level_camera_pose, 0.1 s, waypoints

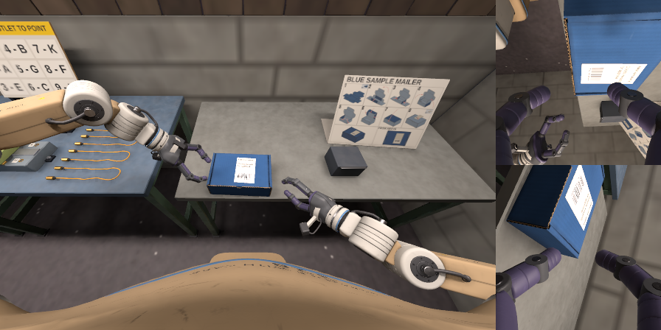R 123 465 242, -58 41 71, -26 -91 31, 31, tips 0 -24 146, 0 23 147. L -139 443 303, 61 79 -2, 4 -1 100, 53, tips 0 35 146, 0 -34 146. Base. Head 0 54. Camera 1412, 0 81 58, 100 0 0
R531616311442541571474409531031t500500500i500500500 L465611326561579498504499600053t500500500i500500500 B500500500 E500500

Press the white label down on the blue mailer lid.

R531616311442540571474409531031i500501500 L463610325561579498503500600053 E496499
